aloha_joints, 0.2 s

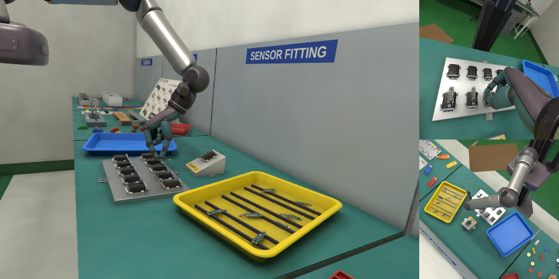R joints -18 82 -45 87 -128 -71 -16, 420 -108 875, 3 -19 -98, -88 46 -11, 0, tips 15 38 124, 17 52 125, 6 44 66, -10 42 59, -21 41 53. Torso joints 863. Base. Camera 208 -797 1096, 46 86 -23, 89 -46 7
[-0.322, 1.423, -0.791, 1.518, -2.227, -1.247, -0.278, 0.00, 0.015, 0.038, 0.124, 0.017, 0.052, 0.125, 0.006, 0.044, 0.066, -0.010, 0.042, 0.059, -0.021, 0.041, 0.053, 0.863, 0.000, 0.000, 0.000]

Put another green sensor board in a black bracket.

[-0.497, 1.442, -0.797, 1.559, -2.333, -1.178, -0.354, 0.00, 0.016, 0.042, 0.123, 0.017, 0.049, 0.124, 0.006, 0.044, 0.066, -0.011, 0.042, 0.058, -0.021, 0.041, 0.053, 0.863, 0.000, 0.000, 0.000]
